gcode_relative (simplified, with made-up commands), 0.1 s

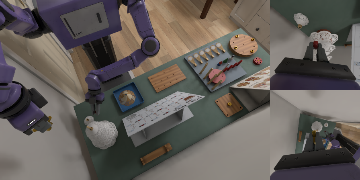R 601 -205 588, 9 -17 -98, -88 -47 0, 10. L 458 -157 126, 61 -36 -71, 51 86 0, 17. Camera 768 14 973, -38 10 -92, 39 92 -6

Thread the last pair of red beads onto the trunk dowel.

T1 G91 G1 X0.0 Y0.0 Z0.0 A0.0 B0.0 C0.0 S0.2
T2 G91 G1 X5.2 Y-0.7 Z21.3 A-0.4 B0.1 C-1.1 S0.4
